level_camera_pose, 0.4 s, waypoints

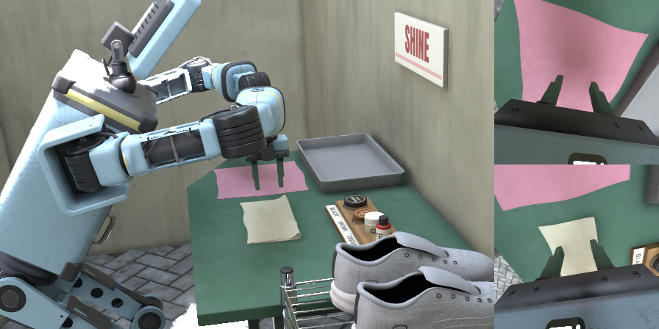R 7 629 1644, 1 100 0, 99 -1 10, 50. L -14 627 1868, -1 100 0, 99 1 11, 50. Base. Camera 694, -3 33 94, 100 8 0
R502657661501600500599499510050 L497657717499600500599501511050 B500500500

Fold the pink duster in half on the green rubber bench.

R496656685501600501599499511050 L491655740499600500599501511050
